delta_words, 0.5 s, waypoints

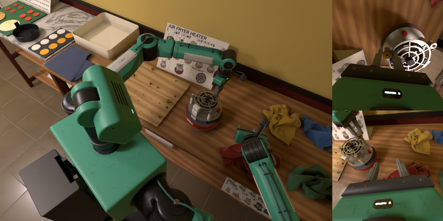R 358 787 465, 23 59 77, 96 0 -29, 52. L 286 844 737, -1 100 -1, -67 -1 -75, 31. Base. Camera 1887, 1 81 58, 100 -1 0

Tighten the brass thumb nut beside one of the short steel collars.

R right 0 tipaway 0 L up 1 away 1 ccw 60 B500500500
